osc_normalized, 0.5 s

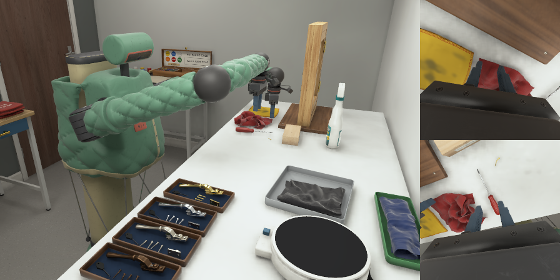R 573 307 132, 1 0 -100, 0 -100 0, 35. L 587 533 33, -1 -1 -100, 29 -96 1, 35. Base. Camera 1003 -1059 558, -41 83 -39, 90 45 0

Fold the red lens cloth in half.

[0.000, -0.004, 0.001, 0.000, 0.000, 0.000, 0.36, 0.000, 0.001, -0.036, 0.018, -0.004, 0.000, 0.37, 0.000, 0.000, 0.000]
